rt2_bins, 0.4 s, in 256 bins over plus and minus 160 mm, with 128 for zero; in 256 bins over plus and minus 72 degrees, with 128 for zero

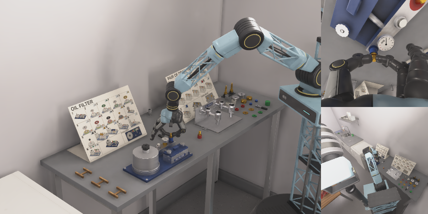R 785 -145 79, -2 -17 -99, 91 -42 5, 4, tips 0 -16 157, 30 95 176, 0 11 159, -30 94 176. Base. Camera 1492 1868 1209, -28 -87 -41, -95 30 1

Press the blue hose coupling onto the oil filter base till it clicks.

0 128 128 120 128 128 128 255 128 128 128 128 128 128 128 128 128 128 128 128 128 128 128
